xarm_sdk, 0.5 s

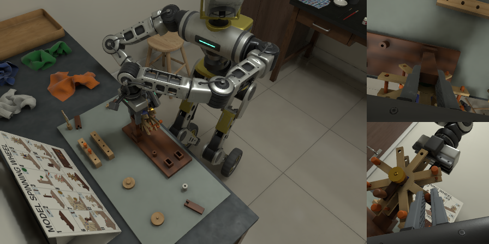R 416 -102 130, 82 30 48, -17 -68 71, 11. L 499 -52 145, 3 0 -100, -23 -97 -1, 25. Base. Camera 944 473 938, -52 -36 -77, -59 81 2
right.set_servo_cartesian([415.6, -101.6, 130.0, 56.0, -30.7, 129.1])
right.set_gripper_position(83)
left.set_servo_cartesian([499.1, -52.1, 144.6, -179.5, -1.6, -13.1])
left.set_gripper_position(193)
base.move(0.0, 0.0, 0.0)

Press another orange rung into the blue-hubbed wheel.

right.set_servo_cartesian([414.6, -101.7, 130.0, 55.9, -30.7, 129.1])
right.set_gripper_position(188)
left.set_servo_cartesian([497.2, -53.0, 142.6, -179.8, -0.9, -13.4])
left.set_gripper_position(1)
base.move(-0.1, -0.1, 0.0)
